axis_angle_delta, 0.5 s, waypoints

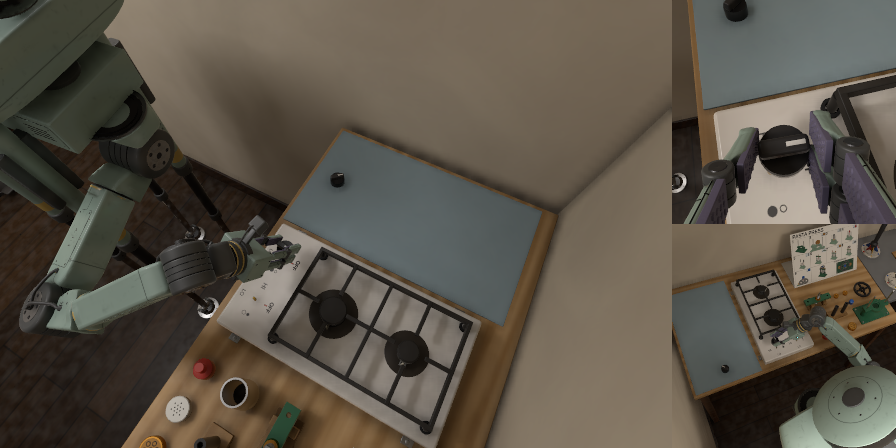R 594 -63 111, 23 61 -76, 94 -35 1, 36. Base. Camera 835 -303 835, -19 41 -89, 92 39 -2

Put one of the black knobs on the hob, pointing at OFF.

position: -1.5 -0.4 -2.3; rotation: 0.00 0.11 0.99 4.3; gripper: 2.8
